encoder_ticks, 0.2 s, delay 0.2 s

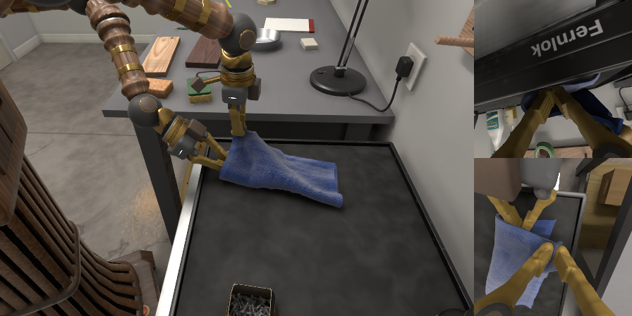R joints 117 -15 0 59 8 -57 46, 594 -110 948, 0 0 -100, 60 80 0, 3. L joints 95 -6 51 84 -160 -38 110, 546 -153 889, 66 -49 -57, 60 80 0, 0. Torso joints 419. Camera 385 -606 1353, 28 68 -68, 92 -39 -2
3378,1876,2044,2717,2138,1403,2569,3,3128,1981,2628,3003,224,1611,3301,0,419

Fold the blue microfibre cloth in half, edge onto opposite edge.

3391,1886,2046,2750,2138,1422,2557,2,3125,1979,2627,2999,224,1613,3301,0,419
